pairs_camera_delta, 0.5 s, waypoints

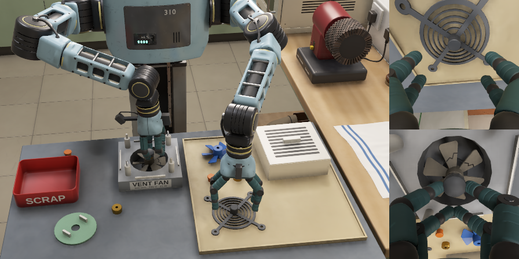R -108 60 1417, 8 80 60, 6 -60 79, 23, tips 18 -19 131, 19 20 131, -19 6 127, -19 -7 127. L 100 177 1268, -3 90 43, 100 4 -3, 79, tips 19 47 131, 19 -49 131, -19 -49 131, -19 47 131. Base. Camera 977, 0 -79 -61

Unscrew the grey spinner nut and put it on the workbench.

R: position x=-12 y=-11 z=+14 rotation rx=+0.4 ry=-58.6 rz=-44.7 grip=-16 thumb thumb_x=+0 thumb_y=+21 thumb_z=-9 index index_x=+0 index_y=-31 index_z=-16 middle middle_x=+0 middle_y=-17 middle_z=-10 ring ring_x=+0 ring_y=+17 ring_z=-10 | L: position x=+0 y=+0 z=+0 grip=-43 thumb thumb_x=+0 thumb_y=-21 thumb_z=-20 index index_x=+0 index_y=+23 index_z=-22 middle middle_x=+0 middle_y=+22 middle_z=-22 ring ring_x=+0 ring_y=-22 ring_z=-21 | base forward=+0 left=+0 turn_left=+0.0
